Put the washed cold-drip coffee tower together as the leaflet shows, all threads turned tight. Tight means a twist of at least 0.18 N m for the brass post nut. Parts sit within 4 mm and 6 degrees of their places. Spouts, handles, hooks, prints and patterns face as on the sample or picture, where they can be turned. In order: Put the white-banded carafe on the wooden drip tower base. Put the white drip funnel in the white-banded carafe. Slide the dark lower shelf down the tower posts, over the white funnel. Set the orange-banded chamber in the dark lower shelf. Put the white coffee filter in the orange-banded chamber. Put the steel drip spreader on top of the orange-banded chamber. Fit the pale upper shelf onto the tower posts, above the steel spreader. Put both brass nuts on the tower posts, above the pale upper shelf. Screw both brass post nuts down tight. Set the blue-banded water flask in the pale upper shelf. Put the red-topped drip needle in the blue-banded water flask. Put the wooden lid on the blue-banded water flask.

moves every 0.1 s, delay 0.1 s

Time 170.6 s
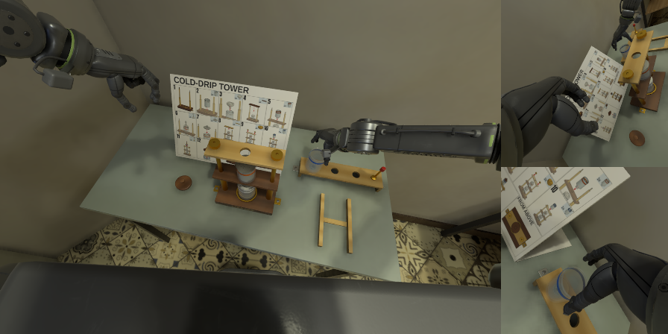C558 R559637347500600500479500598080t512493604i520586605m505586605r491534555l482533550e613553282 L444575335500600500426500433036t512484605i520436606m505436605r491466556l482467550e377539266 E503559

hold
R500499499
hold
L500500499
hold
R500504499t500506500i500496500m500495500
R500512500t500512500i500491500m500489500
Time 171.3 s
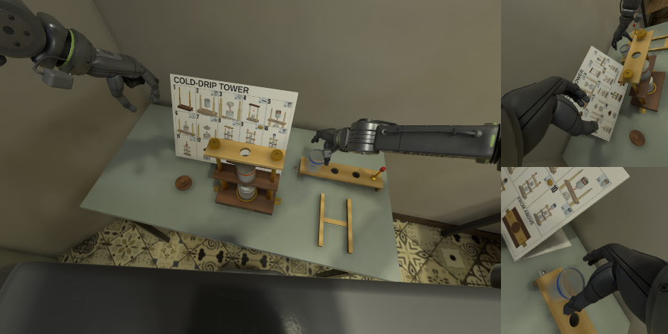C558 R559637347500600500479500598078t513494605i520585606m505585605r491534555l482533550e613553282 L444575335500600500426500433036t512484605i520436606m505436605r491466556l482467550e377539266 E503559

R500517500t500512500i500490500m500488500
R500518500t500510500i500490500m500488500
R500516499t500510500i500490500m500489500
R500512499t500501500i500490500m500499500
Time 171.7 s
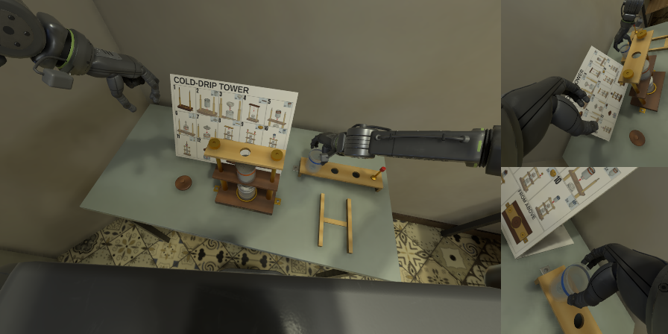C558 R559643347500600500479500598055t512506605i520573606m505572605r491534555l482533550e611557283 L444575335500600500426500433036t512484605i520436606m505436605r491466556l482467550e377539266 E503559

R500508499t501507500i500501500m500498500
Rt502515499i499499500m500496499r500500498l500500498
Rt502520498i499497500m500493499l501500498
Ri499495500m500492499r500500497
